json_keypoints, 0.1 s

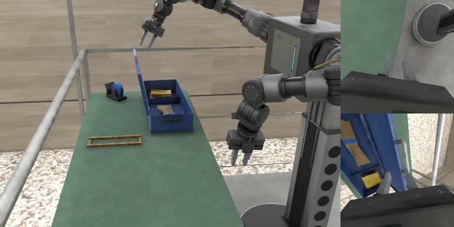R 654 -481 379, 46 -6 -89, 89 -2 46, 36. L 437 345 162, 5 -21 -98, -99 10 -7, 30. Base. Camera 842 1272 786, -16 -90 -41, -98 18 0
{"right": {"points": [599.8, -474.7, 485.6, 629.7, -480.8, 366.2, 679.3, -482.2, 391.7]}, "left": {"points": [430.4, 370.8, 278.7, 411.9, 347.9, 159.7, 461.3, 343.1, 163.4]}, "base": [0.0, 0.0, 0.000]}

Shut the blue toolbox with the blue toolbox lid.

{"right": {"points": [622.3, -465.2, 492.0, 652.5, -470.0, 372.7, 702.0, -471.3, 398.3]}, "left": {"points": [430.6, 370.7, 278.7, 412.1, 347.8, 159.8, 461.5, 342.9, 163.4]}, "base": [-0.1, 0.0, 0.000]}
